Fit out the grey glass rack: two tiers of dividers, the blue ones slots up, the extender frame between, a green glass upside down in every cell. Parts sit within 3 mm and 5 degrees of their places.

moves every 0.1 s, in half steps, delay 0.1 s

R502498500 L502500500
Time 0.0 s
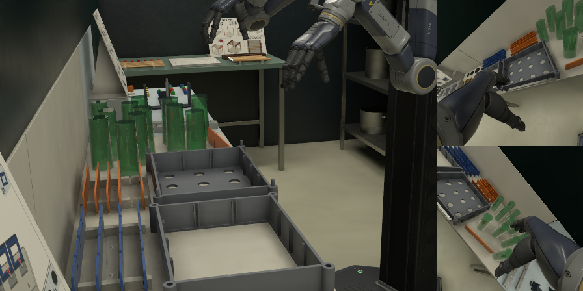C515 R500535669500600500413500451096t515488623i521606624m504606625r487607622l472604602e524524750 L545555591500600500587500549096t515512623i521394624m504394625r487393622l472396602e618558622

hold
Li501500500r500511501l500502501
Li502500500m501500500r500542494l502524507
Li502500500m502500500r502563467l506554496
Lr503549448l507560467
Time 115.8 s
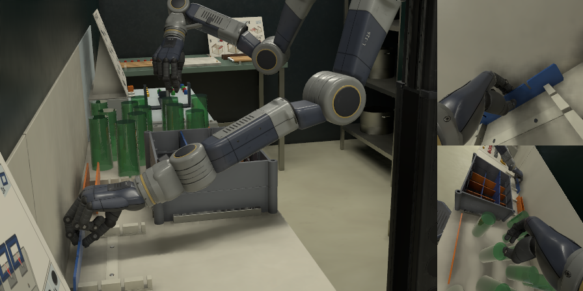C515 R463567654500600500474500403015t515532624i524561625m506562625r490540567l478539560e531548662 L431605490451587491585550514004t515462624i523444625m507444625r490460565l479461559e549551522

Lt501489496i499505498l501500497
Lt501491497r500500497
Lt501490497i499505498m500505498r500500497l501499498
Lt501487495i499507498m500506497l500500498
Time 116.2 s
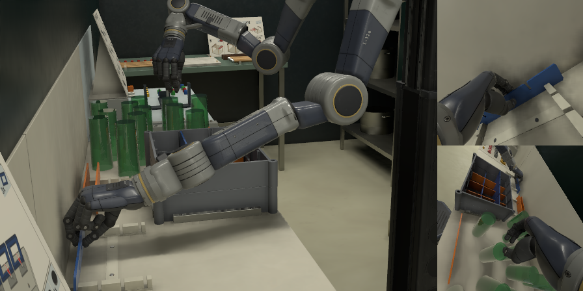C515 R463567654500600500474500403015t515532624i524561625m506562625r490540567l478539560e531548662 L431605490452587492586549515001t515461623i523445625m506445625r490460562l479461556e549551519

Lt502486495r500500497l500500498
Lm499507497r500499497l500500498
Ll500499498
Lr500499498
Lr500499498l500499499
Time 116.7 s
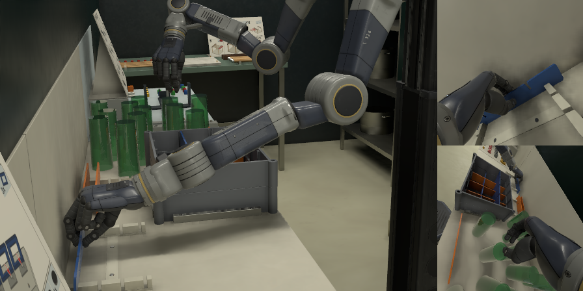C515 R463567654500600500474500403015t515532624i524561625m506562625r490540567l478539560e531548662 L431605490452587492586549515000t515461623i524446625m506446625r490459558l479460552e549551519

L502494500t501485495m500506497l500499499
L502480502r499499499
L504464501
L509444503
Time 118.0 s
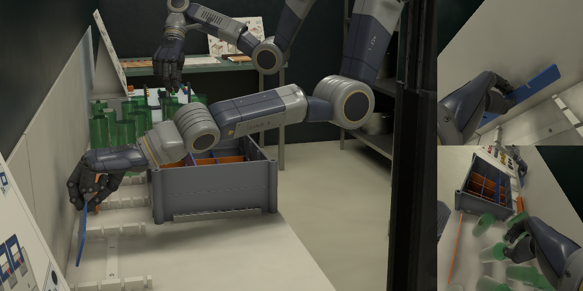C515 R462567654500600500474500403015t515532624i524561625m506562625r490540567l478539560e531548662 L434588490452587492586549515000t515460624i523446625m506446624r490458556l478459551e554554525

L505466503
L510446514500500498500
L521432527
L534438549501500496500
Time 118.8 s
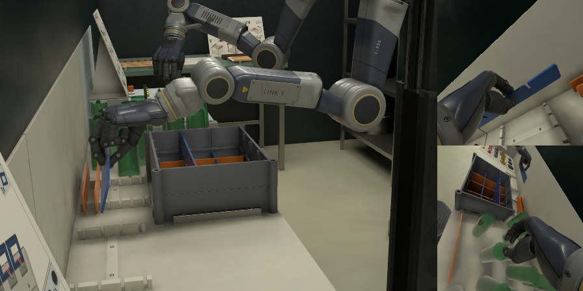C515 R463567655500600500474500403015t515532624i524561625m506562625r490540567l478539560e531548662 L444572506456589492588545515000t515460624i523446625m506446624r490457556l478459551e562557532

L560500592503500491500
L560500592502502489500
L560500592500502490500
L560502592501502492500
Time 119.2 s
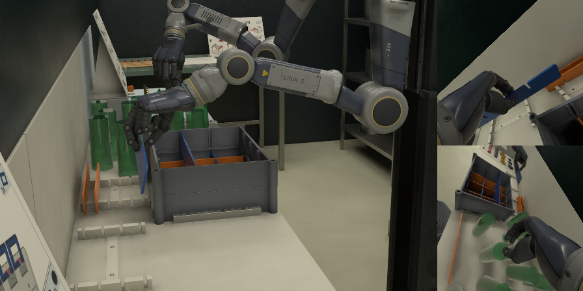C515 R463567655500600500474500403015t515532624i524561625m506562625r490540567l478539560e531548662 L457572525462592494591539515000t515460624i523446625m506446624r490457556l478459551e575559535

L560502592503502491500
L560500592502502489500
L558500592502502489500
L557500590501502492500
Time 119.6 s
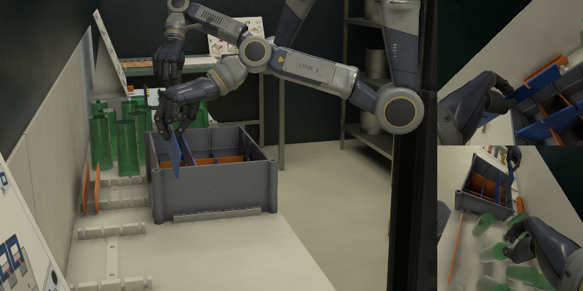C515 R463567655500600500474500403015t515532624i524561625m506562625r490540567l478539560e531548662 L470572545468594495593533515000t515460624i523446625m506446624r490457556l478459551e583559534

L559500590501502492500
L559498590503500491500
L559498588503500491500
L551500579501502492500
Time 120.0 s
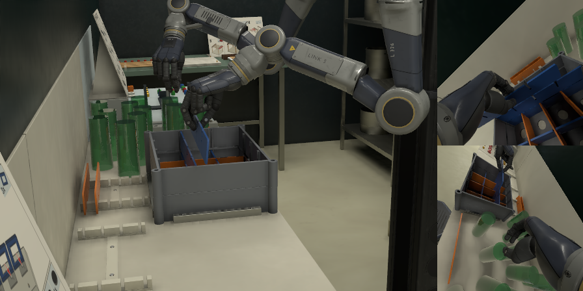C515 R462567655500600500474500403015t515532624i524561625m506562625r490540567l478539560e531548662 L483572565473596496595527515000t515460624i523446625m506446624r490457556l478459551e584559532

L543502566501502492500
L530510544
L518518521
L509516507
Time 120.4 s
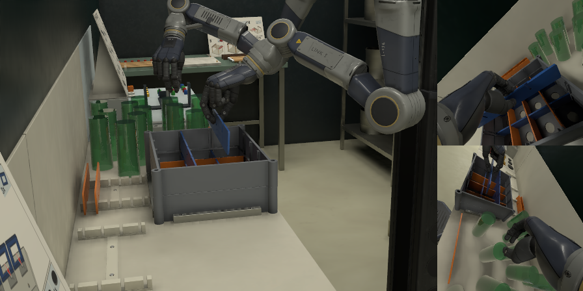C515 R462567655500600500474500403015t515532624i524561625m506562625r490540567l478539560e531548662 L492573579478597496596523514000t515460624i523446625m506446624r490457556l478459551e581559533

R504498497
hold
hold
hold
hold
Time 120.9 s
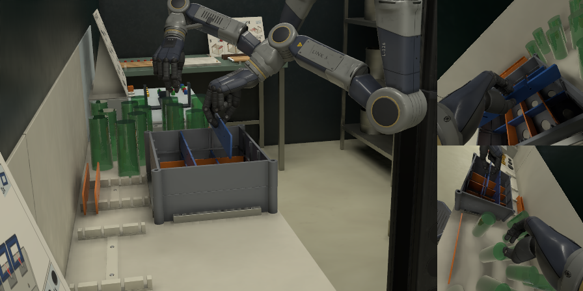C515 R463567655500600500474500403015t515532624i524561625m506562625r490540567l478539560e531548662 L493575580478598497597522514000t515460624i523446625m506446624r490457556l478459551e581559532

hold
L501498496
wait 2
Lt500485494m500505498
hold
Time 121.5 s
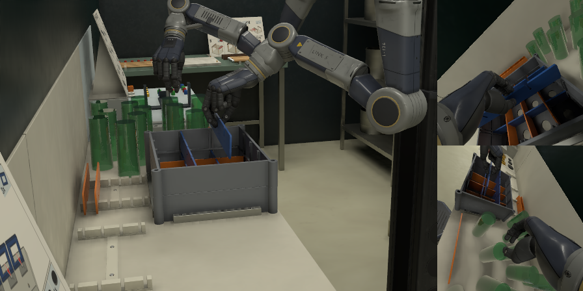C515 R463567655500600500474500403015t515532624i524561625m506562625r490540567l478539560e531548662 L493575580478598497596522514000t515460624i523446625m506446624r490457556l478459551e582559532

L504500499502498498500
L502498500503496493500
L500496498505498491500
hold
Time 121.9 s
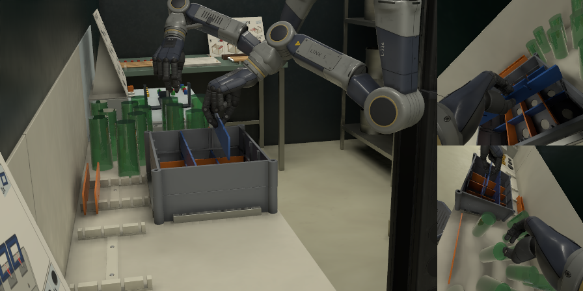C515 R463567655500600500474500403015t515532624i524561625m506562625r490540567l478539560e531548662 L493575580481598498597519516000t514460624i523446625m506446625r490457556l478459551e580559533

L502502498504500499500
L504508497
L504510497
L503510495
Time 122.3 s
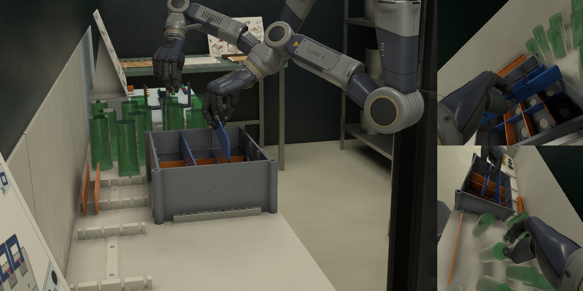C515 R463567655500600500474500403015t515532624i524561625m506562625r490540567l478539560e531548662 L493576580483598500597517516000t514460624i523446625m506446625r490457556l478459551e580559533

L503508495
L503506495
L501506496498500498500
L501506496494498499500
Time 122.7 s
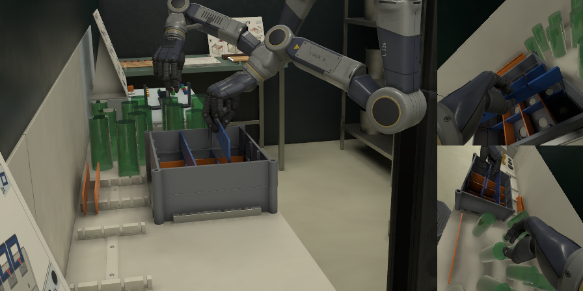C515 R463567655500600500474500403015t515532624i524561625m506562625r490540567l478539560e531548662 L493578580483599500597517516000t514460624i523446625m506446625r490457556l478459551e581559533

L502506498494498499500
L502510500494500499500
L504514499
L504518497
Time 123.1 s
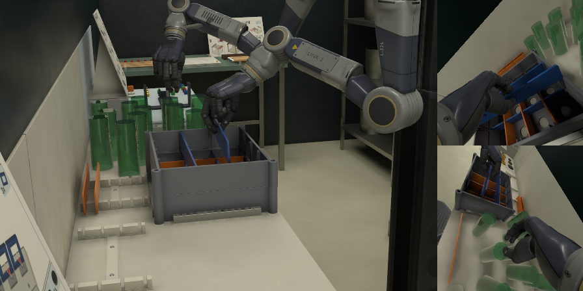C515 R463567655500600500474500403015t515532624i524561625m506562625r490540567l478539560e531548662 L492579580483598496597518516000t514460623i523446625m506445625r490457556l478459551e580559533

L504518497
L503496495
Lt501489496i499509497m499508496
hold
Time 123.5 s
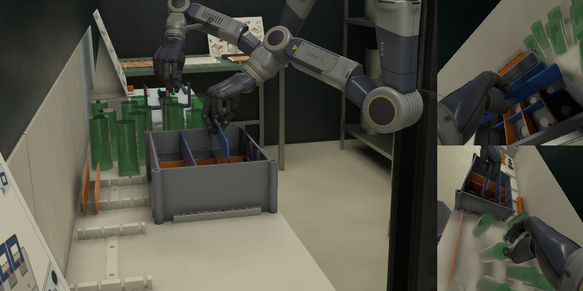C515 R463567655500600500474500403015t515532624i524561625m506562625r490540567l478539560e531548662 L493578580483599495597517516000t514458623i523445625m506444626r490457556l478459551e580559534

hold
hold
hold
L504492497
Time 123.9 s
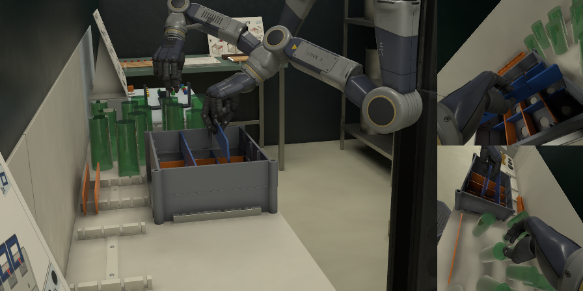C515 R463567655500600500474500403015t515532624i524561625m506562625r490540567l478539560e531548662 L493578580484599495597517516000t515459623i524445625m506444625r490457556l478459551e580559534

L506482497498498502500
L506482497499496506500
L506488499498496511500
L508492501498496511500
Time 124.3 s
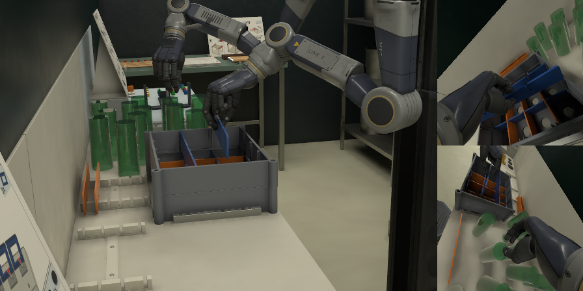C515 R462567654500600500474500403015t515532624i524561625m506562625r490540567l478539560e531548662 L493576579481598494596520518000t514459623i524446625m506444625r490457556l478459551e580559534

L508494501499496508500
hold
hold
L502500498500500502500
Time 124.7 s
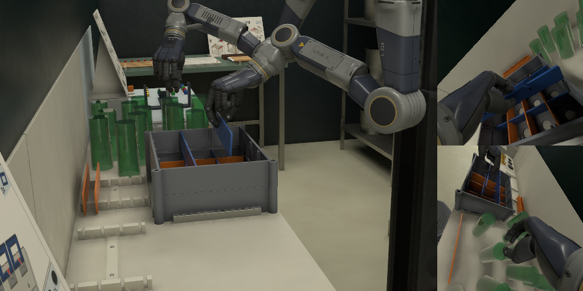C515 R463567655500600500474500403015t515532624i524561625m506562625r490540567l478539560e531548662 L494575579476597493595525520000t514459623i524446625m506444625r490457556l478459551e581559533

hold
hold
L502498500500500498500
L500498498505496491500
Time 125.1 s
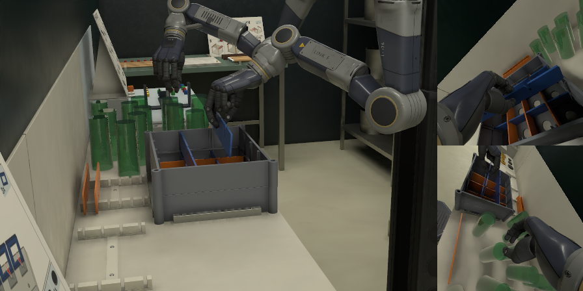C515 R463567655500600500474500403015t515532624i524561625m506562625r490540567l478539560e531548662 L494575579476597493595525520000t514459623i524446625m506444625r490457556l478459551e581559532

L499500496510494486500
L499502496509496490500
hold
L502504498
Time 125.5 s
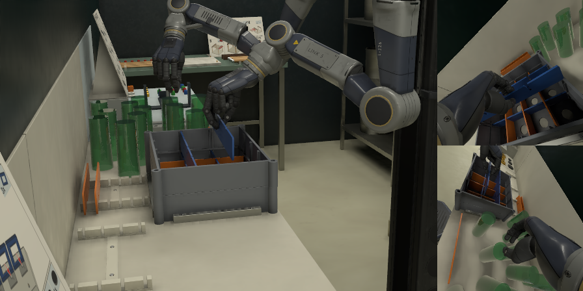C515 R462567655500600500474500403015t515532624i524561625m506562625r490540567l478539560e531548662 L493576579483598497596517523000t514459623i524446625m506444625r490457556l478459551e579559534

L504508497
L504510497
L503510495t502488495m500509495
L501508496
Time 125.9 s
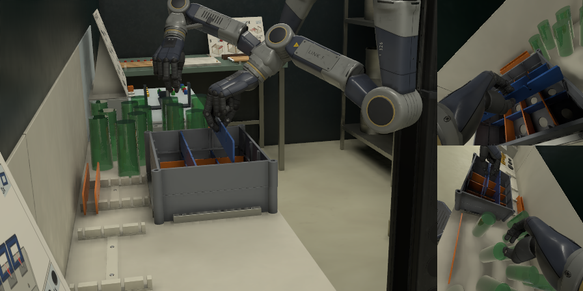C515 R463567655500600500474500403015t515532624i524561625m506562625r490540567l478539560e531548662 L493577579483598497596517523000t514459623i524446625m506444625r490457556l478459551e580559534

L501506496
L502504498496500499500m500508496
L502506500494500499500
L502506502496500499500
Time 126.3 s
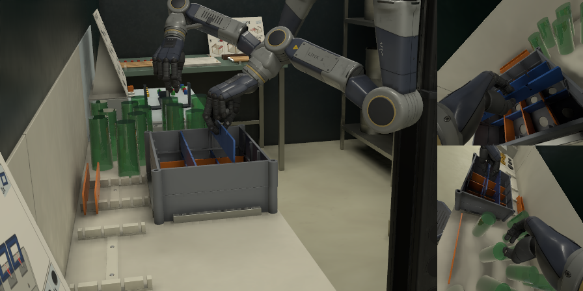C515 R463567655500600500474500403015t515532624i524561625m506562625r490540567l478539560e531548662 L493579579483598495596517523000t515460623i524446625m507445625r490457556l478459551e580559533

L502508502496500501500
L502508502498500500500
L502510500
hold
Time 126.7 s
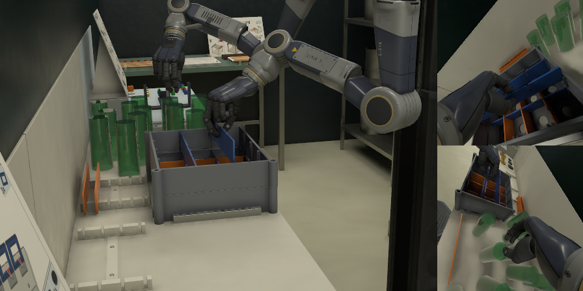C515 R463567655500600500474500403015t515532624i524561625m506562625r490540567l478539560e531548662 L493581579484598493596518523000t515460623i524446625m507445625r490457556l478459551e579559534

hold
hold
L502498500504500497500
L500498500507500495500
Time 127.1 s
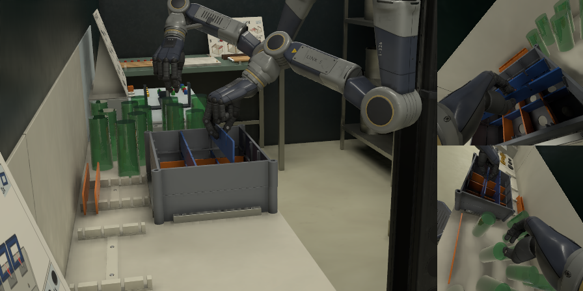C515 R463567655500600500474500403015t515532624i524561625m506562625r490540567l478539560e531548662 L493582579484598493596517523000t515460623i524446625m507445625r490457556l478459551e579559534

L500496498505500495500
hold
Lt503487495i498508496
L504500497
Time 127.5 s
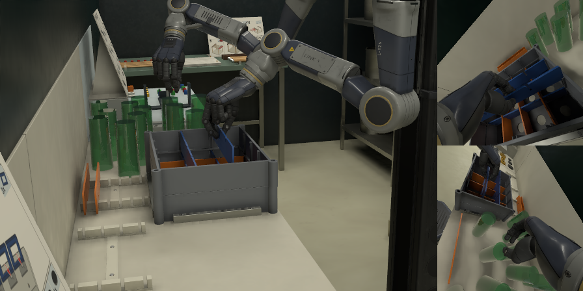C515 R463567655500600500474500403015t515532624i524561625m506562625r490540567l478539560e531548662 L493581579487599496596514523000t515460623i524446625m507445625r490457556l478459551e579559534

hold
hold
hold
L502490500498500500500
L502482500496500499500
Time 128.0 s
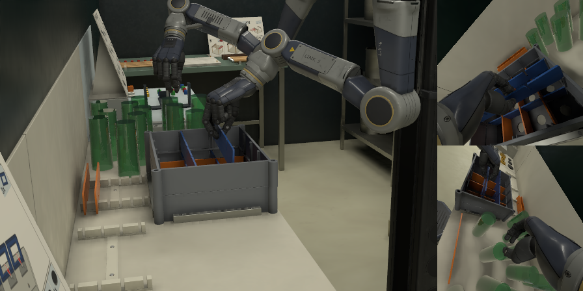C515 R463567655500600500474500403015t515532624i524561625m506562625r490540567l478539560e531548662 L493582579487599496596514523000t515460623i524446624m507445625r490457556l478459551e579559534

L502474500
L502470498
L502474498500500498500
L502484498501500494500
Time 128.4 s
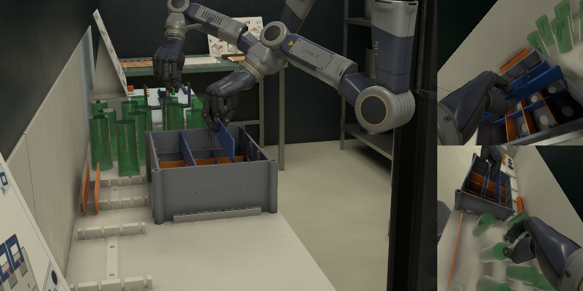C515 R463567655500600500474500403015t515532624i524561625m506562625r490540567l478539560e531548662 L493577579487599494596514523000t515460623i524446624m507445625r490457556l478459551e576559535

L502492498
hold
hold
hold
L502504498504500499500
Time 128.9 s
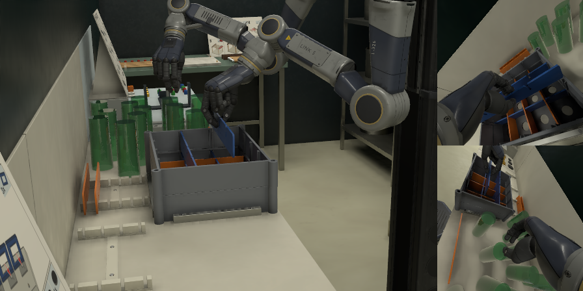C515 R463567655500600500474500403015t515532624i524561625m506562625r490540567l478539560e531548662 L493575579490599495597511523000t515460623i524446624m507445625r490457556l478459551e574559537

L502508498
L504508497
L504508497
L502508498
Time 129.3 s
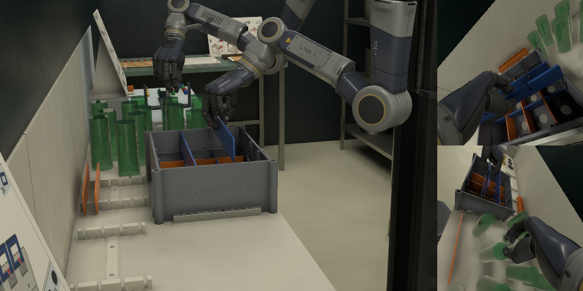C515 R463567655500600500474500403015t515532624i524561625m506562625r490540567l478539560e531548662 L493576579491600496597510523000t515460623i524446624m507445625r490457556l478459551e575559536

L501508496
L503506495
L504506497498500500500
L502506500496500501500
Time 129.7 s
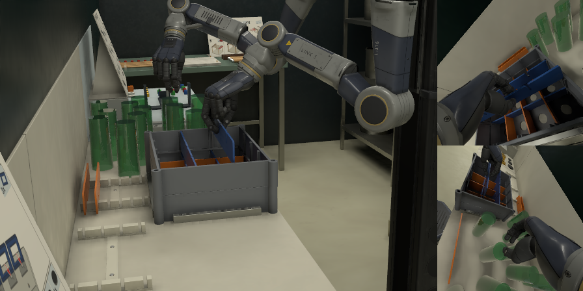C515 R463567655500600500474500403015t515532624i524561625m506562625r490540567l478539560e531548662 L493578579491599496597510523000t515460623i524446624m507445625r490457556l478459551e576559535

L502506502494500499500
L502508502
L502508500498500500500
L502510500498500500500
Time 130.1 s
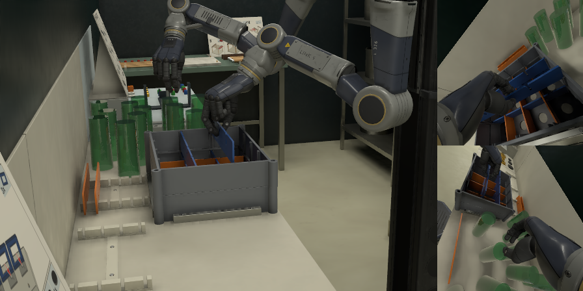C515 R463567655500600500474500403015t515532624i524561625m506562625r490540567l478539560e531548662 L493580579491599493597510523000t515460623i524446624m507445625r490457556l478459551e576559536

L502508500
hold
hold
hold
L502498498504500499500
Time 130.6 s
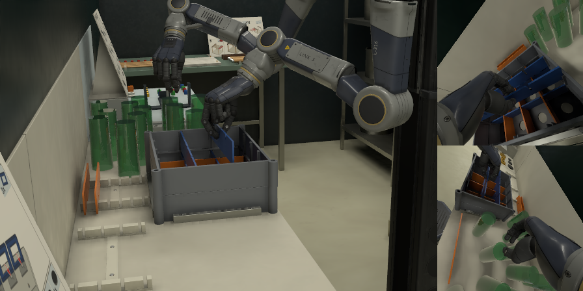C515 R463567655500600500474500403015t515532624i524561625m506562625r490540567l478539560e531548662 L493582579491599492597511523000t515460623i524446624m507445625r490457556l478459551e576559536

L502498500506500499500
hold
hold
L502498498
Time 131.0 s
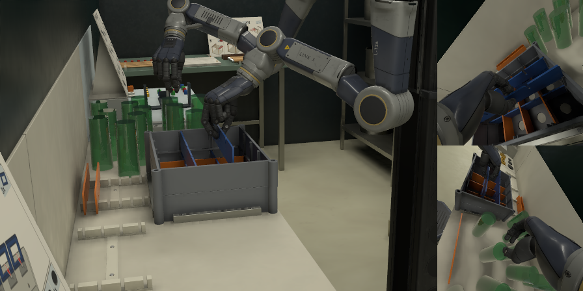C515 R463567654500600500474500403015t515532624i524561625m506562625r490540567l478539560e531548662 L493581579492599495597509523000t515460623i524446624m507445625r490457556l478459551e576559536

hold
hold
hold
L504510497
L504520497
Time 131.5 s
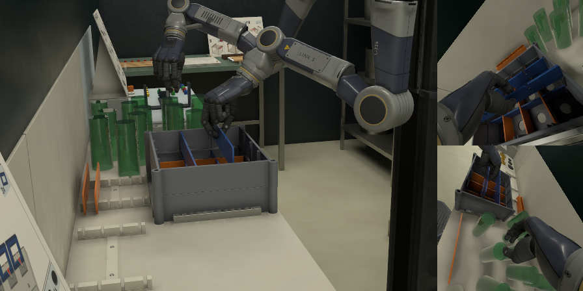C515 R463567655500600500474500403015t515532624i524561625m506562625r490540567l478539560e531548662 L493581579492599495597509523000t515460623i524446624m507445625r490457556l478459551e576559536

L502524498
L502522500
L502522500498500500500i498507498m498508496
L502522498
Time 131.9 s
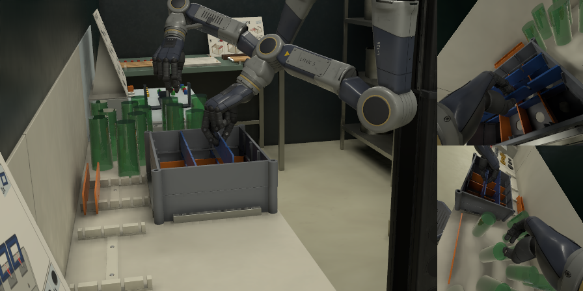C515 R463567655500600500474500403015t515532624i524561625m506562625r490540567l478539560e531548662 L493586579492600494597509523000t515460623i524446624m507445625r490457556l478459551e578559535

L504520497
L504514497
L504510497
hold
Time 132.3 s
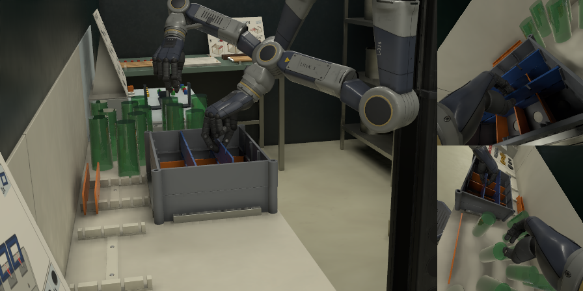C515 R463567655500600500474500403015t515532624i524561625m506562625r490540567l478539560e531548662 L493590579491599494597510523000t515460623i523446625m505445625r490457556l478459551e578559534

hold
L502500498500500500500
hold
hold
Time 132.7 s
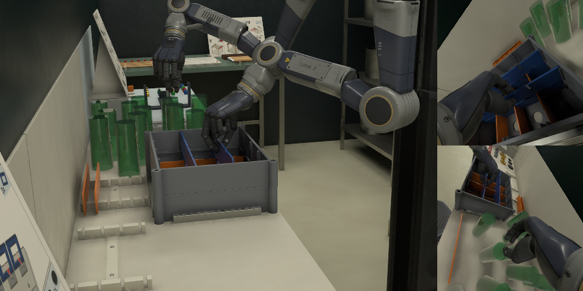C515 R463567655500600500474500403015t515532624i524561625m506562625r490540567l478539560e531548662 L493590579491599494597510522000t515460623i523446625m505445625r490457556l478459551e578559534

hold
L502498498
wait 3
Lt503488496i499507497
Lt501494498i499503498m500504498
Lt500501500i500499500m500499500
Lt500501500i500498500m500498500
Lt500502500i500497500m500497500
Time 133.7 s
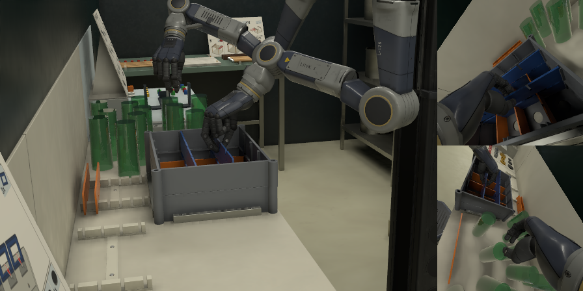C515 R463567655500600500474500403015t515532624i524561625m506562625r490540567l478539560e531548662 L493590579491599494597510522001t515461623i523446625m506445625r490457556l478459551e578559534

Lt500503500i500496500m500496500
L504500499t500503500
Lt500503500i500496500r500501502l500501502
Lt500503500m500498500r501503503l501503503
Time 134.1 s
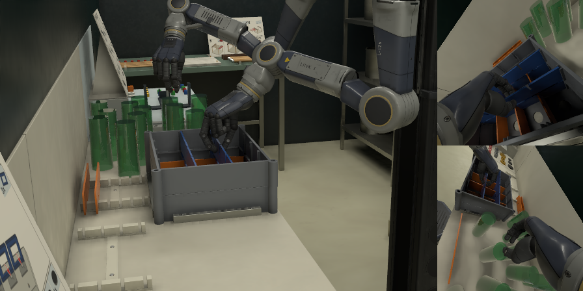C515 R463567655500600500474500403015t515532624i524561625m506562625r490540567l478539560e531548662 L493590579491599494597510523009t515464624i523441625m506440625r490457556l478459551e578559534

Lr500502506l501501505
Lt501502501i501499501l501501503
Lm501499501r500500503l501501503
Lr500500502l500500502
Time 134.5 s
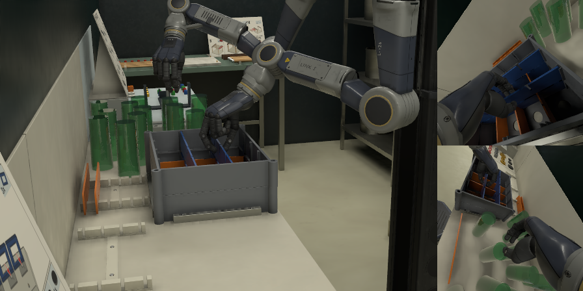C515 R463567655500600500474500403015t515532624i524561625m506562625r490540567l478539560e531548662 L493590579491599494597510523014t515467624i523439625m506438625r490460562l479461556e578559534

L502490498r500500502l500500502
L502474498500500498500r500500502
L504456497r500500502l500500502
L502440498
